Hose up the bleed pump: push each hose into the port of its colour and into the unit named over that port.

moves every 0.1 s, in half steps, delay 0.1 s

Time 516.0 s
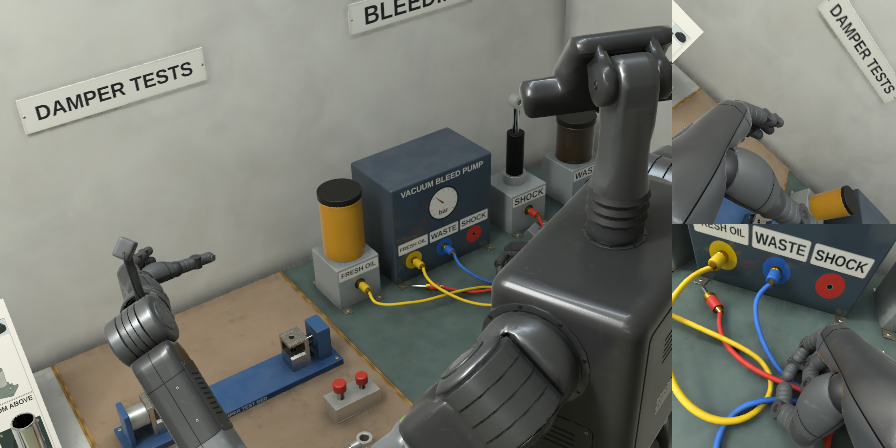C533 R562782609462591481456500590000t518541605i519557607m506545563r490543556l478542551e638686564 L423686517549517585587479454096t515512623i521394624m504394625r487393622l472396602e464719416

hold
hold
hold
hold
hold
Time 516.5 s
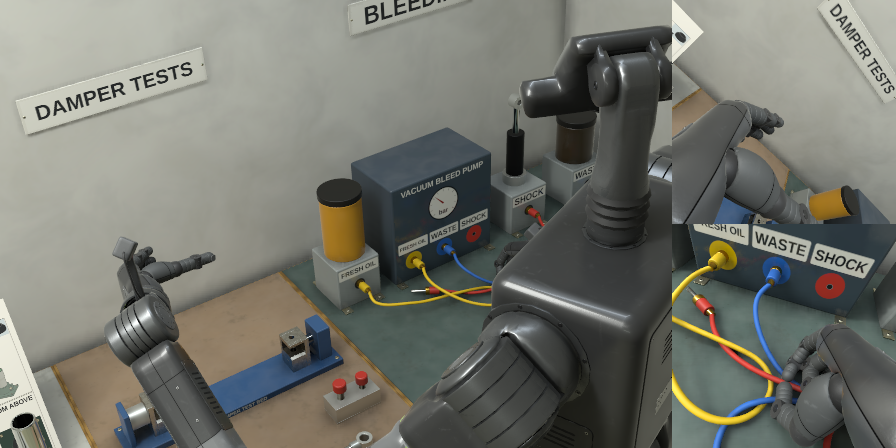C533 R562782609462591481456500590000t518541605i519557607m506545563r490543556l478542551e638686564 L423686517549517585587479454096t515512623i521394624m504394625r487393622l472396602e464719416

hold
hold
hold
hold
hold
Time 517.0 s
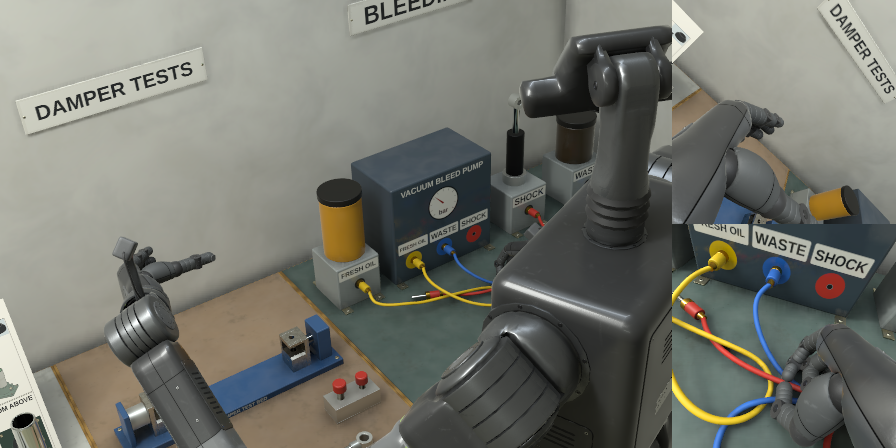C533 R562782609462591481456500590000t518541605i519557607m506545563r490543556l478542551e638686564 L423686517549517585587479454096t515512623i521394624m504394625r487393622l472396602e464719416

hold
hold
hold
hold
hold
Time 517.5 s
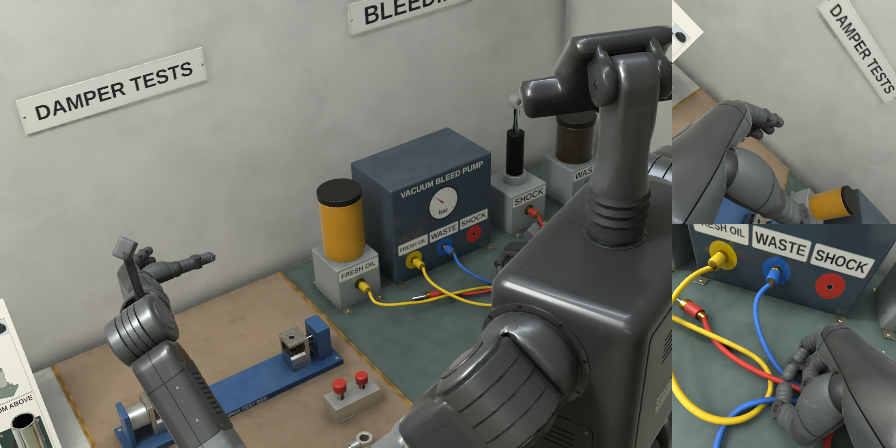C533 R562782609462591481456500590000t518541605i519557607m506545563r490543556l478542551e638686564 L423686517549517585587479454096t515512623i521394624m504394625r487393622l472396602e464719416

hold
hold
hold
hold
hold
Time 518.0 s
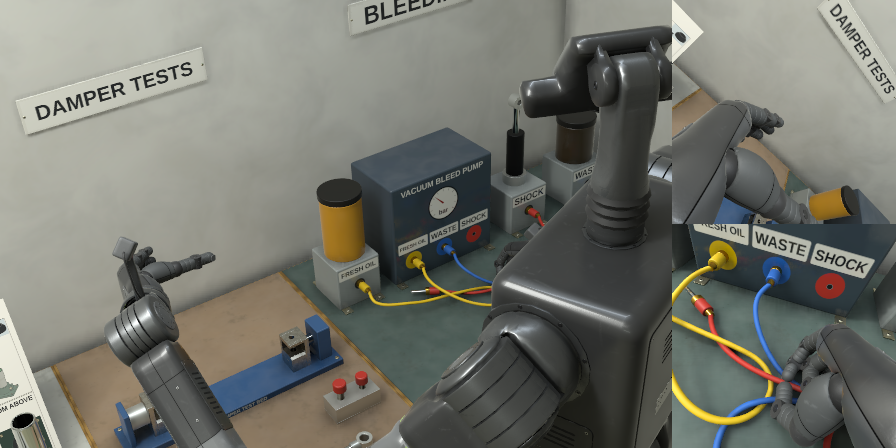C533 R562782609462591481456500590000t518541605i519557607m506545563r490543556l478542551e638686564 L423686517549517585587479454096t515512623i521394624m504394625r487393622l472396602e464719416

hold
hold
hold
hold
hold
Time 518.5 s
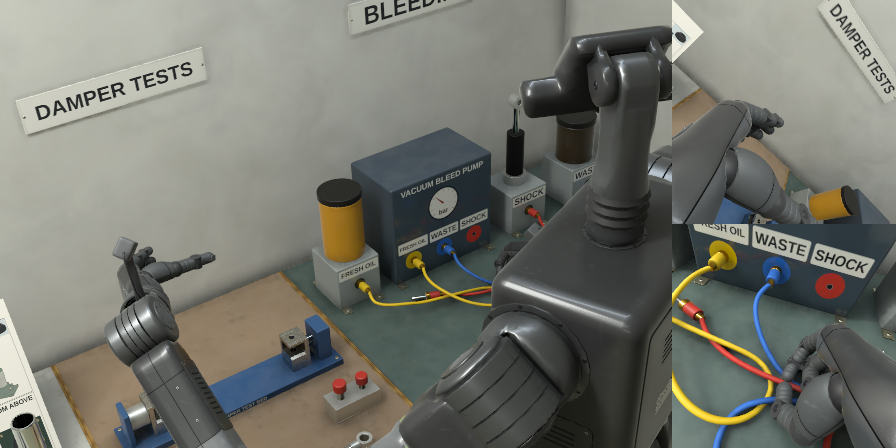C533 R562782609462591481456500590000t518541605i519557607m506545563r490543556l478542551e638686564 L423686517549517585587479454096t515512623i521394624m504394625r487393622l472396602e464719416

hold
hold
hold
hold
hold
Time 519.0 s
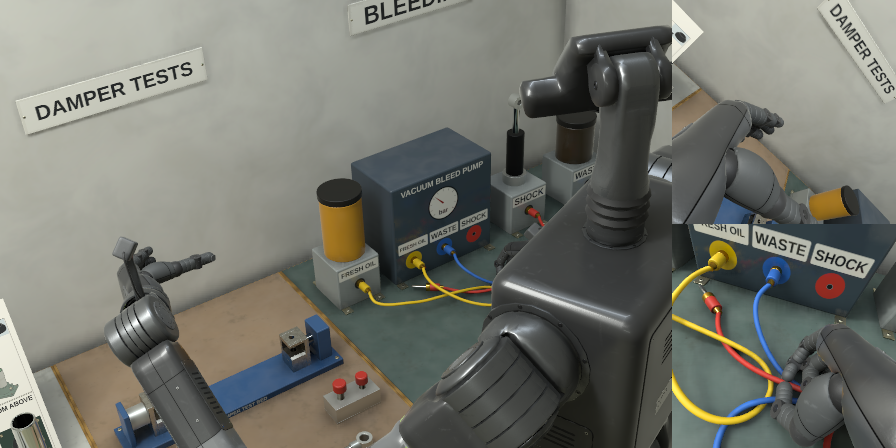C533 R562782609462591481456500590000t518541605i519557607m506545563r490543556l478542551e638686564 L423686517549517585587479454096t515512623i521394624m504394625r487393622l472396602e464719416

hold
hold
hold
hold
hold
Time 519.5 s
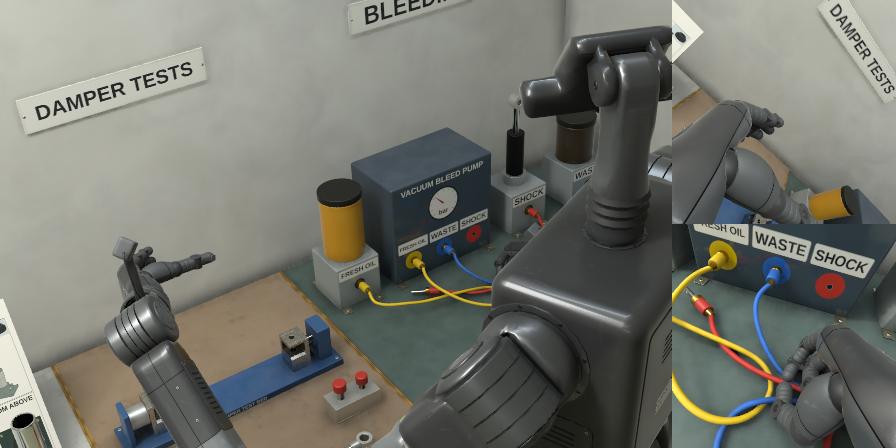C533 R562782609462591481456500590000t518541605i519557607m506545563r490543556l478542551e638686564 L423686517549517585587479454096t515512623i521394624m504394625r487393622l472396602e464719416

hold
hold
hold
hold
hold
